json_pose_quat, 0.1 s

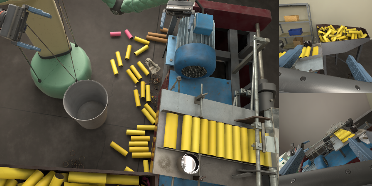R 576 93 1319, 58 81 -7, 74 -56 -37, 110. L 610 619 1203, 83 -55 -13, -56 -79 -26, 110. Camera 1121 189 1954, -33 21 -92, 35 93 9
{"right": {"position": [0.576, 0.093, 1.319], "rotation": [0.421, -0.702, -0.208, -0.536], "gripper": 0.110}, "left": {"position": [0.610, 0.619, 1.203], "rotation": [0.106, 0.683, -0.310, 0.652], "gripper": 0.110}}

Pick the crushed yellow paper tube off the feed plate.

{"right": {"position": [0.576, 0.093, 1.318]}, "left": {"position": [0.610, 0.618, 1.203]}}
